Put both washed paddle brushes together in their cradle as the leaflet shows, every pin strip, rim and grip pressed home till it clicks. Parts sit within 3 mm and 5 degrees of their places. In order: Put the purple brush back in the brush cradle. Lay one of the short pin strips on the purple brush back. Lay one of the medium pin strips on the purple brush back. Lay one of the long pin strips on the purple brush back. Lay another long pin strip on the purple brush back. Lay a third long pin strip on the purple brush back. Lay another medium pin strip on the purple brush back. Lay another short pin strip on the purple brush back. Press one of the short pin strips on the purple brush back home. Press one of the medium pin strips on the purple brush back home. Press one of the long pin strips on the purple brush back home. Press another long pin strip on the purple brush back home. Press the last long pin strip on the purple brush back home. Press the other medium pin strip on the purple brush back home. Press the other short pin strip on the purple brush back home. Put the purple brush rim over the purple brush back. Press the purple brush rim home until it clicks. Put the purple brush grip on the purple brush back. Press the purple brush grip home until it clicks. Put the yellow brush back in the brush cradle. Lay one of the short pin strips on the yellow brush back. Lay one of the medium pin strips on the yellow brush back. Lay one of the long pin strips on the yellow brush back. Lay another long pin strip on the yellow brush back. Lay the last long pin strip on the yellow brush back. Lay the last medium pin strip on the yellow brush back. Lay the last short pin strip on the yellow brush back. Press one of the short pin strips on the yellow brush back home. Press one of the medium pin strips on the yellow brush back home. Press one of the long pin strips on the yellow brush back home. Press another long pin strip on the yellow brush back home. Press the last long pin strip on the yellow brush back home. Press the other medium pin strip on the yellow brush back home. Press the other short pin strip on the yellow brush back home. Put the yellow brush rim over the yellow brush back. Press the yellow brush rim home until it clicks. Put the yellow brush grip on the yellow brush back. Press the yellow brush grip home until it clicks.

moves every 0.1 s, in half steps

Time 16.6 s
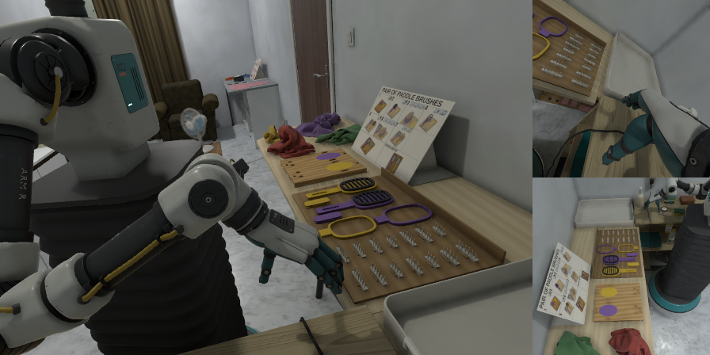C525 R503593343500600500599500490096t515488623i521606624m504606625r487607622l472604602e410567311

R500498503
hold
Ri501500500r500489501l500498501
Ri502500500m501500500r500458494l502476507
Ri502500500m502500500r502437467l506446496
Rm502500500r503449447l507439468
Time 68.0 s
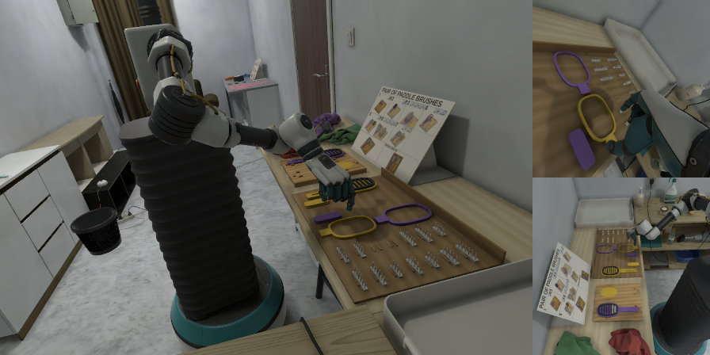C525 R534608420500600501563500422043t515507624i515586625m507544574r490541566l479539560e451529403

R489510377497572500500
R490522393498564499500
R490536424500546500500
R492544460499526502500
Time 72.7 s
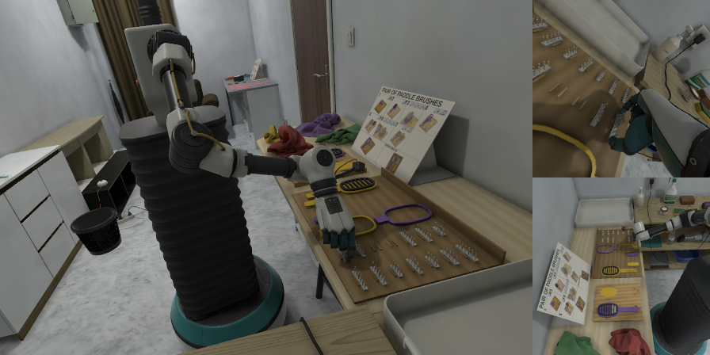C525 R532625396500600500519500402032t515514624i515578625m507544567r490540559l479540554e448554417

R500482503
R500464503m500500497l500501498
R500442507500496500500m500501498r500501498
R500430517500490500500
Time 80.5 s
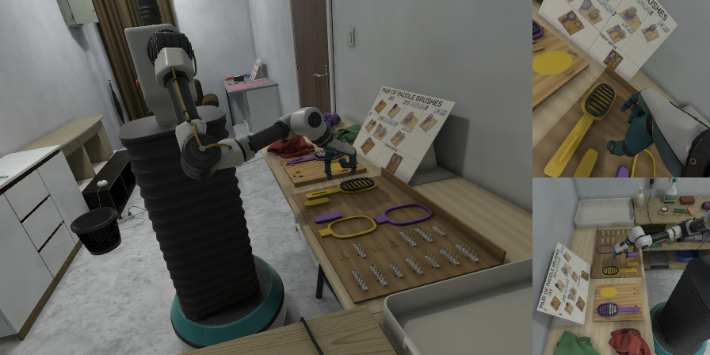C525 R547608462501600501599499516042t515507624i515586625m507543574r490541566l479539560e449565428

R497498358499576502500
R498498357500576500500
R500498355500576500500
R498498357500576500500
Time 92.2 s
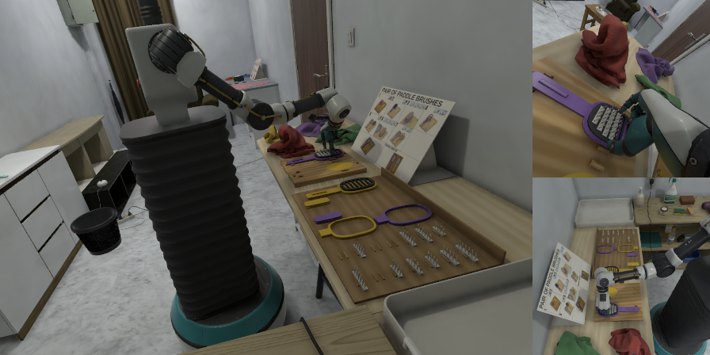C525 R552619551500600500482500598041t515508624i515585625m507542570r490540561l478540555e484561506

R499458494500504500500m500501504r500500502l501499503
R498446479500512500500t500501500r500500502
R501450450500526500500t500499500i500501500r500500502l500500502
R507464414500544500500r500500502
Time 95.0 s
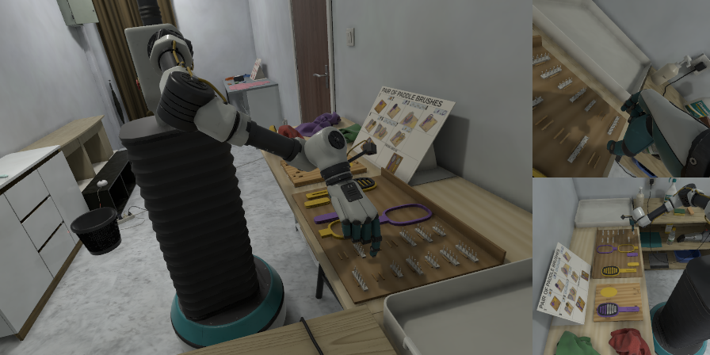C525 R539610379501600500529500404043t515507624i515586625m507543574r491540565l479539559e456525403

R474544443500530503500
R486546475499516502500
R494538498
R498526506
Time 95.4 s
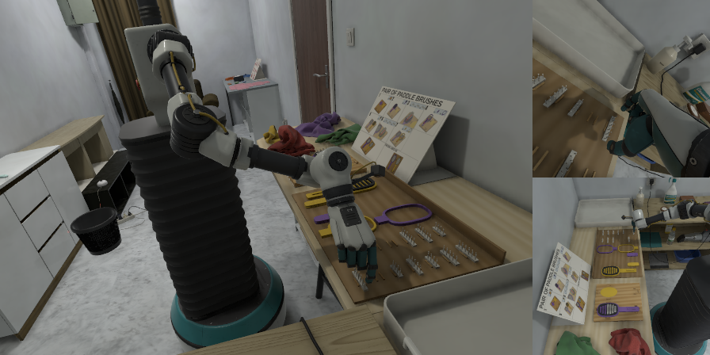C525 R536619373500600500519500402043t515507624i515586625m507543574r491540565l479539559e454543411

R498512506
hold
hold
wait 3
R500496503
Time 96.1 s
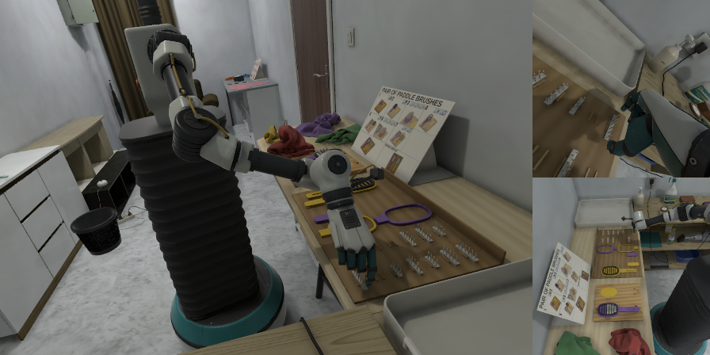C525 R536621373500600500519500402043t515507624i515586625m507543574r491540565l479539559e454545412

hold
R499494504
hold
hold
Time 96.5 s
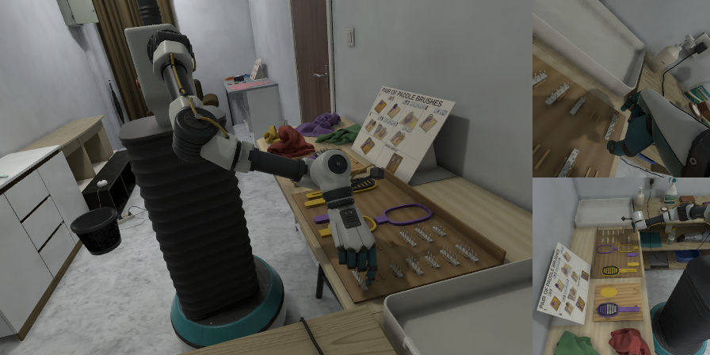C525 R536620374500600500519500402043t515507624i515586625m507543574r491540565l479539559e454545412

R499496502
R499502502
R499510502
R499518502
R500520503
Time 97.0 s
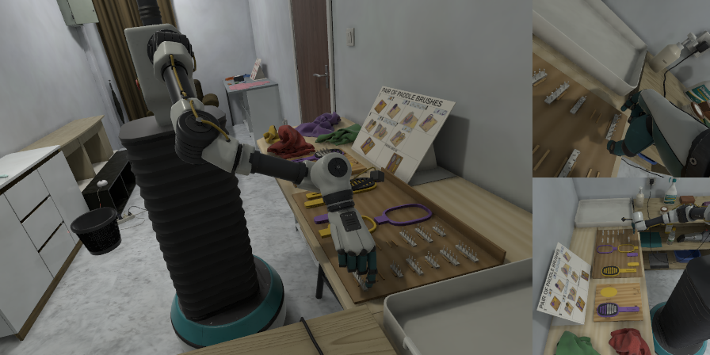C525 R536623374500600500519500402043t515507624i515586625m507543574r491540565l479539559e455548414

R498514503
R498506503
hold
hold
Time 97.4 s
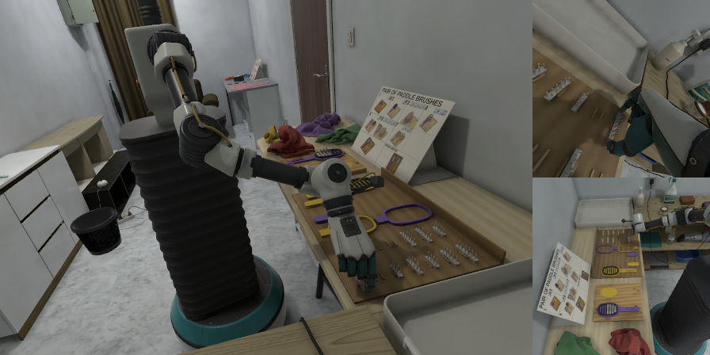C525 R536625374500600500519500402043t515507624i515586625m507543574r491540565l479539559e455551416

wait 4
Rt500505500i500495500
hold
Rt500505500i500495500
Rt500504500i500495500
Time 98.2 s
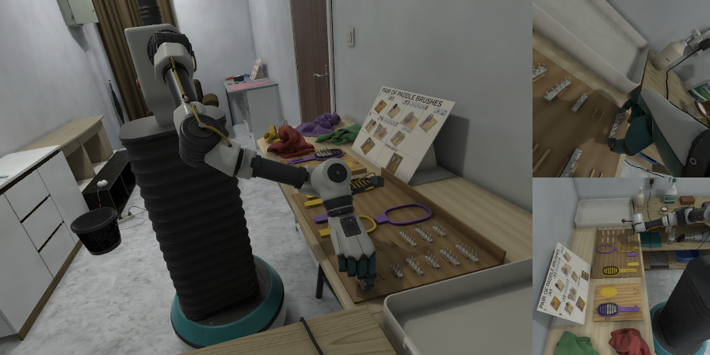C525 R536625374500600500519500402036t515512624i515582625m507543574r491540565l479539559e455551416

Rt500504500i500495500
Ri500495500
Rt501503500
Rt501509499i501492499m500500498r500501498l500500498
Rt501514498i501487498m500500497r500500497l501500497
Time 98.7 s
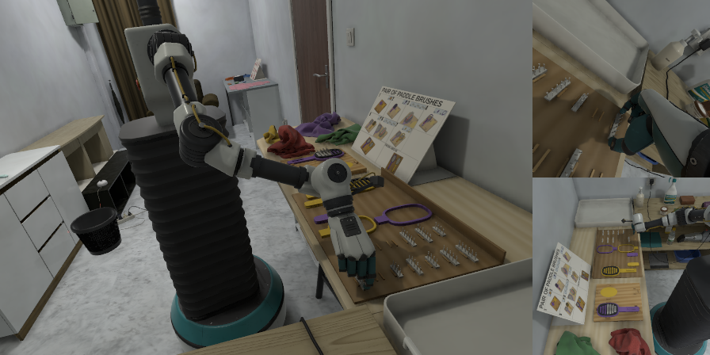C525 R536625374500600500519500402033t515513624i515579625m507544574r491540565l479539559e455551416

Rt501514498i502486498m500500497
Rt501516498i502484498m500500497r499500497l501501497
Rm500500497r499500497
Rt500515498m500500497l500500498
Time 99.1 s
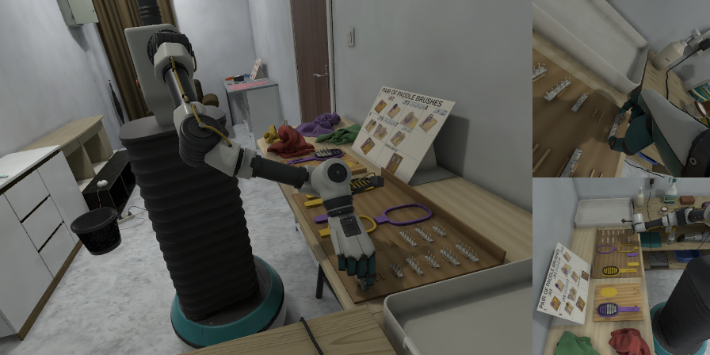C525 R536625374500600500519500402031t515514624i516578626m507544569r490540561l479540555e455551416

Rm500500497r500501497l500500498
hold
R499494502m500500497r500501497l500501498
R499482502
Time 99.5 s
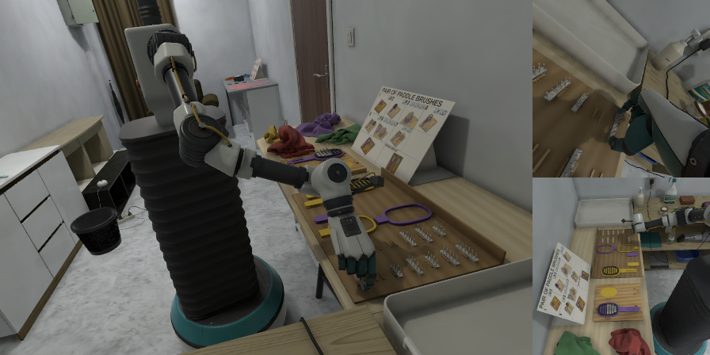C525 R536625374500600500519500402031t514514624i516578626m507544567r490541558l479540553e455551416

R500464503
R501442508500498500500t502515498m500501498r500501499l500501499
R503430520500492500500
R513432548500476500500
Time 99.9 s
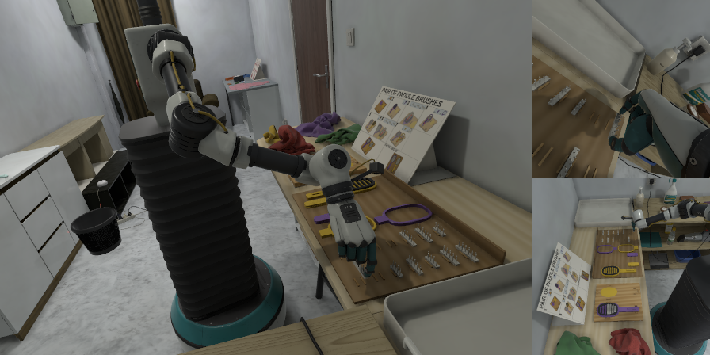C525 R537618375501600500520500402032t515514624i516578626m507544564r490542557l478541552e454539409

R523442578500462500500r500501499l500501499
R529460608502450501500
R534476632502438501500
R536490643502432501500
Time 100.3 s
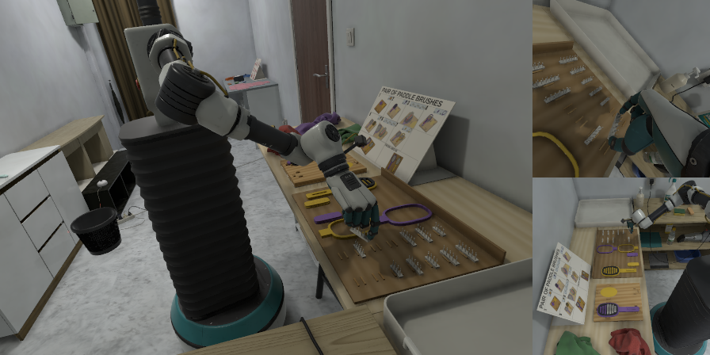C525 R542608395500600500552500415032t515514624i516578626m507545563r490543556l478542551e457522403

R534494642500430500500
R532496642500430500500
R532496642500430500500
R530498644501430498500
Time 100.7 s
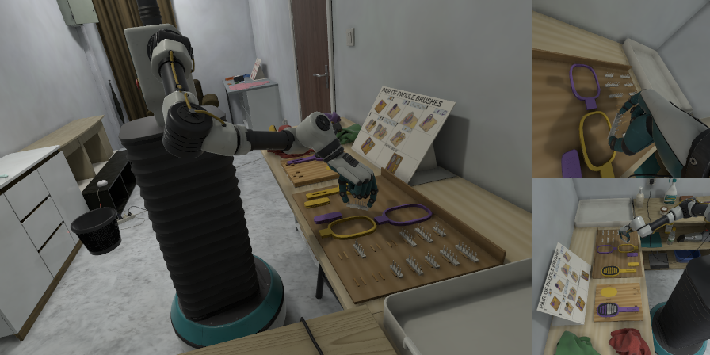C525 R549607424500600500586500450032t515514624i516578626m507545563r490543556l478542551e451544411

R529498643501430498500
R524498639500430500500
R521498640500430500500
R519498639500430500500
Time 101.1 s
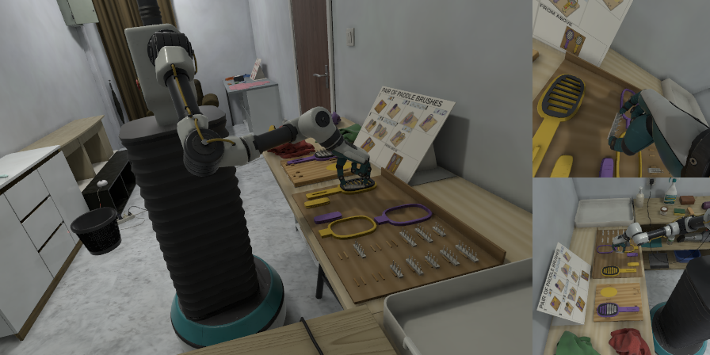C525 R553607449500600500600500491032t515514624i516578626m507545563r490543556l478542551e453563427

R517498639500430500500
R513498637500430500500
R511498637501430498500
R509498636501430498500
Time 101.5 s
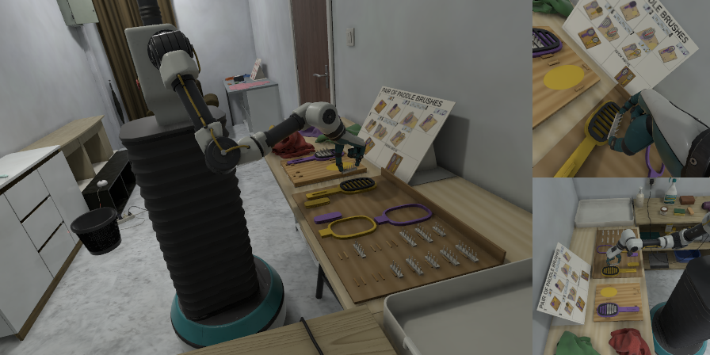C525 R557608478500600500592500539032t515514624i516578626m507545563r490543556l478542551e460574449

R506496637500430500500
R503496634500430500500
R501496633500430500500
R499496634500430500500
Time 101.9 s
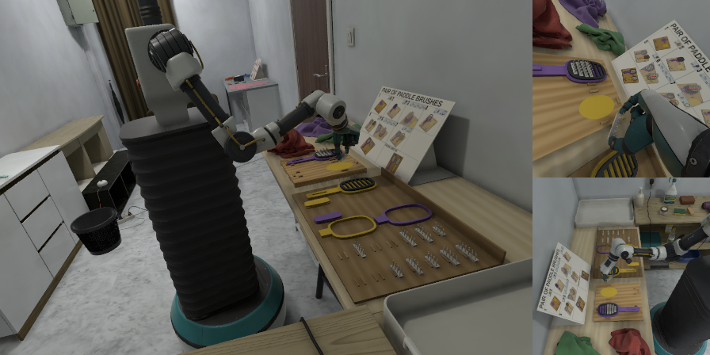C525 R558608509500600500557500582032t515514624i516578626m507545563r490543556l478542551e470575472

R496496634500430500500
R494498630500432500500
R492498626501434498500
R489502612501442498500
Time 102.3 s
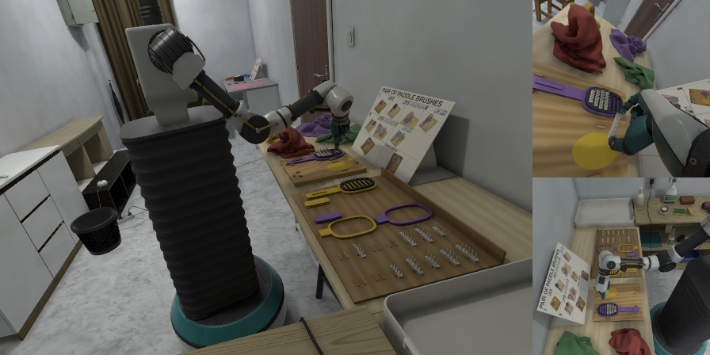C525 R557608533499600500517500599032t515514624i516578626m507545563r490543556l478542551e481567495

R490510594501450498500
R490518566500464500500
R493526541500478500500
R495526521500490500500
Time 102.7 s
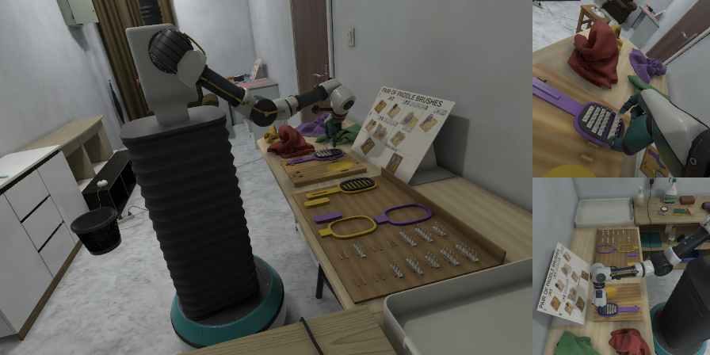C525 R556611551499600500484500599032t515514624i516578626m507545563r490543556l478542551e487558507

R498518506
R497508500
R497500500
hold
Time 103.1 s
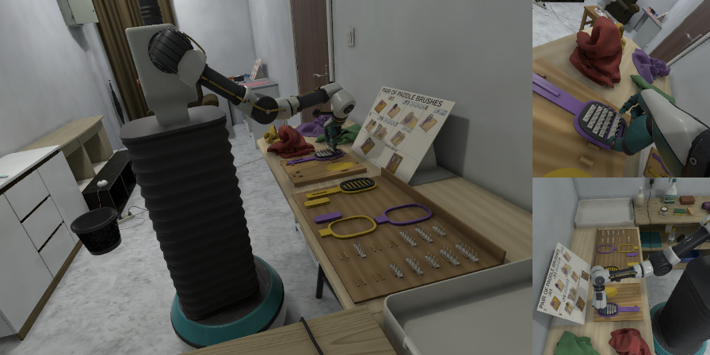C525 R555615552500600500482500598032t515514624i516578626m507545563r490543556l478542551e488556507

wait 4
R497498500
hold
hold
hold
R496500499501500498500
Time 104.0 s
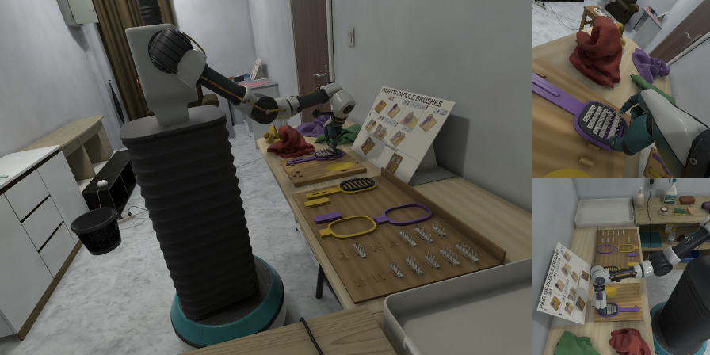C525 R555615552500600500482500598032t515514624i516578626m507545563r490543556l478542551e488557507

R496504499
R496506499
R497504500
R497504500
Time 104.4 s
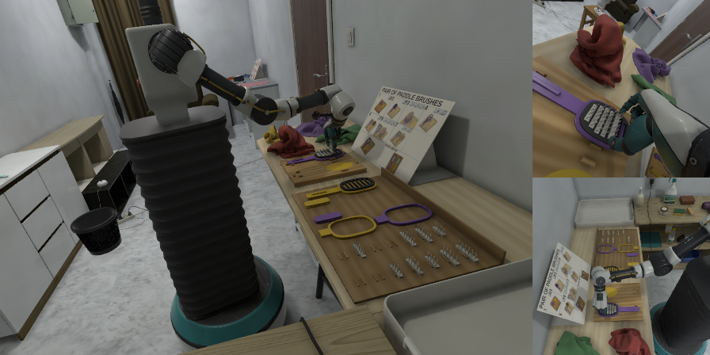C525 R555617552500600501482499598032t515514624i516578626m507545563r490543556l478542551e488557507

R499504502
R499504502
R497504500
hold
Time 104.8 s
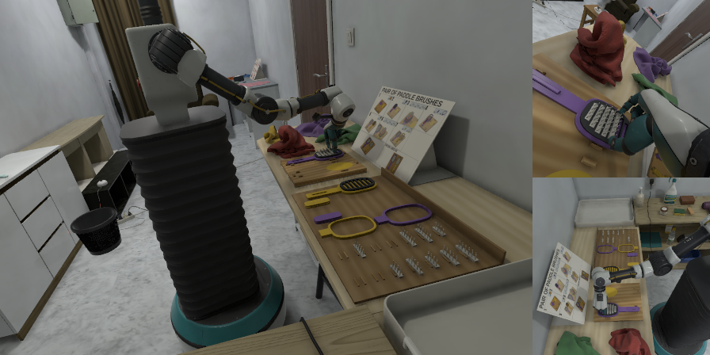C525 R555618552500600501482499598032t515514624i516578626m507545563r490543556l478542551e488557507

R497500500
hold
hold
hold
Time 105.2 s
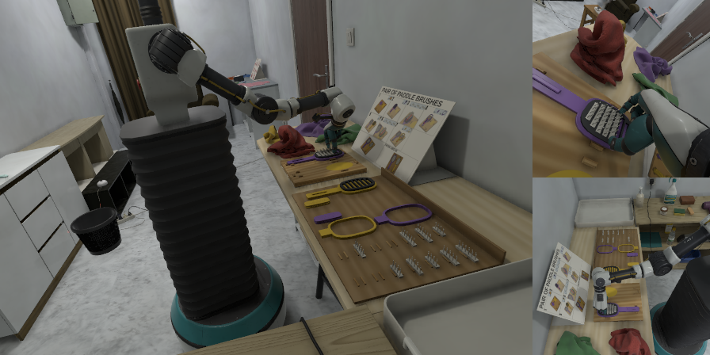C525 R555619552500600501482499598032t515514624i516578626m507545563r490543556l478542551e488557507

R497498500t500508499i500492499
Rt499500500i500499500
Rt500498500i500502500
Rt500496500i500504500
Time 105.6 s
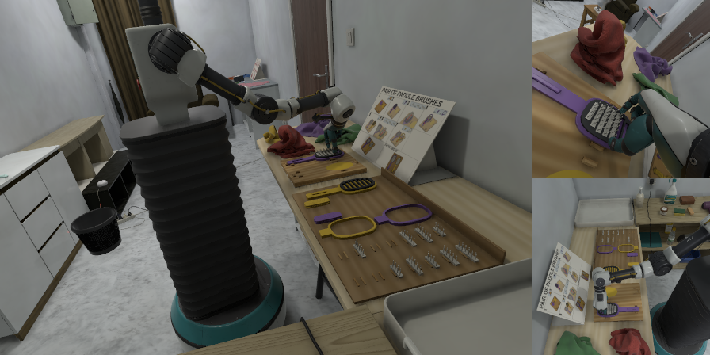C525 R555619552500600501482499598034t515513624i515579626m507545563r490543556l478542551e488557507

Rt500494500i500507500m500499503r500499502l500499501
Rm500500506r500498506l501497503
Rt500498500i500503500m500498507r500499505l501497504
R497488500m500500506r500499503l501499505
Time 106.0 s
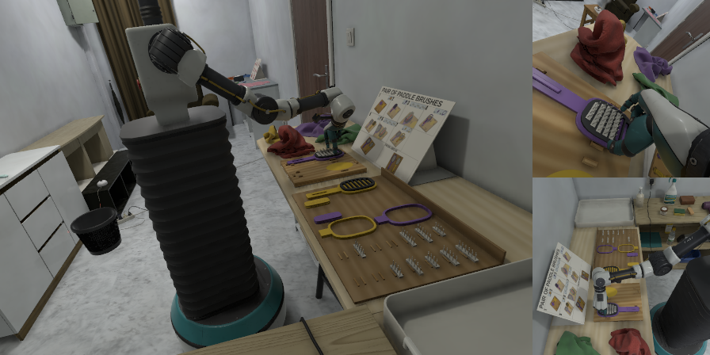C525 R555619552500600501482499598042t515507624i515586626m507544569r490541560l478539554e488557507

R497474500m500500505r500500502l500500503
R497460493500504500500r500500502l500500502
R495448477500514500500r500500502l500500502
R494450447500532500500t500503500i500499500r500500504l501500503
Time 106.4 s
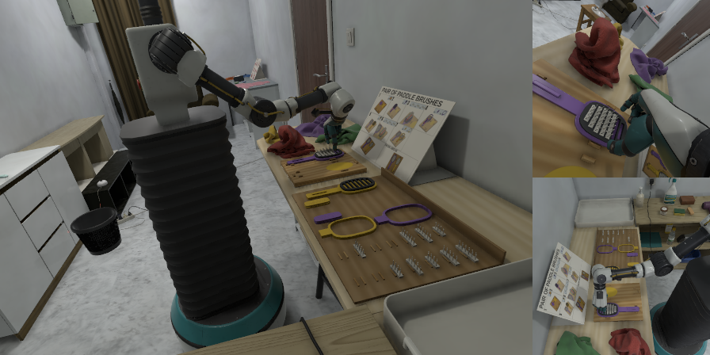C525 R555612550500600501486499599042t515508624i515586626m507544573r490541563l478539557e486560505

R490466414500550500500t500508500i500494500m500500499r500500502l501500501
R486482388500564500500t500502500i500499500m500500501r500500502l500500501
R485490372500574500500t500507500i500493500m500500499r500500499
R485494365499580502500t500499500i500500499m500500501r500500501l500500501
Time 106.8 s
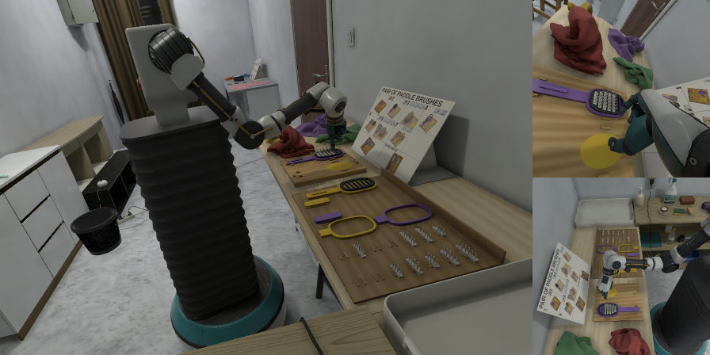C525 R553608529501600501528499596035t515513624i515582626m507544574r490541565l478539559e473574488

R484498359499584502500
R486500360500584500500t500497500i500503500
R484498359500584500500
R486498360500582500500
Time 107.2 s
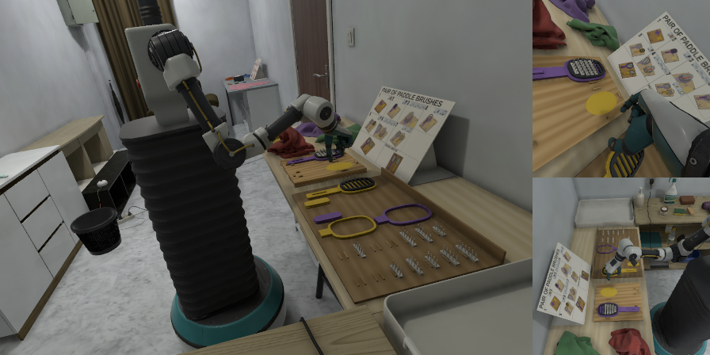C525 R551608504500600500572499569036t515512624i515582625m507544574r490541566l479539560e459579463

R486498360500580500500
R486498360498582499500
R488496361497584500500
R487498363499584502500
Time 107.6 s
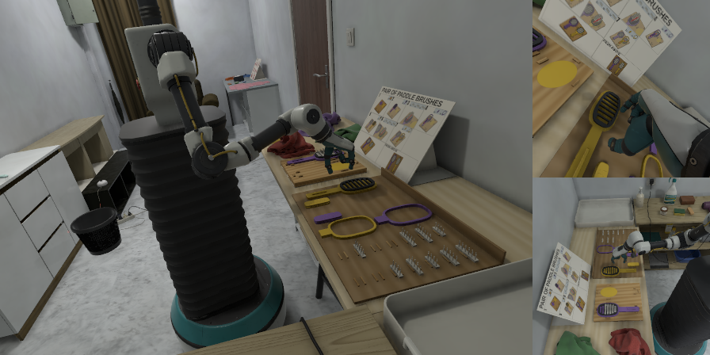C525 R548608471500600500599499512036t515512624i515583625m507544574r490541566l479539560e450573441

R488498361500584500500
R486500360500582500500
R487498359499582502500
R487498359499584502500
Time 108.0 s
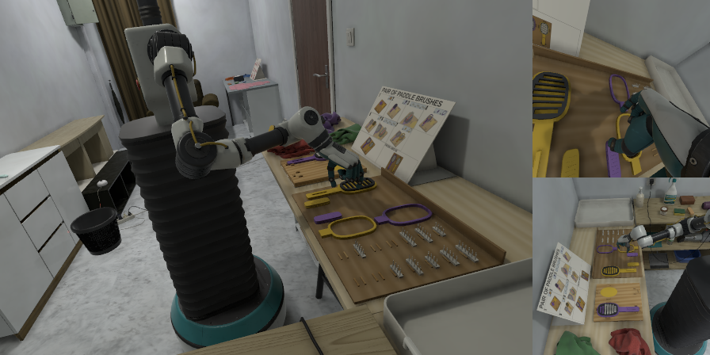C525 R546608442500600501589500455036t515512624i515583625m507544574r490541566l479539560e448561423

R488498361497584500500
R488500361497582500500
R487504366499580502500
R487516376499574502500
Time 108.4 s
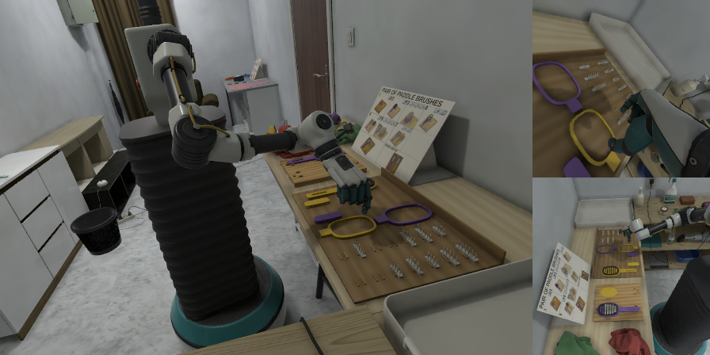C525 R544608414500600500550500414036t515512624i515583625m507544574r490541566l479539560e452550415

R492530401500560500500
R492542431500542500500
R494544464499524502500
R495540489499510502500
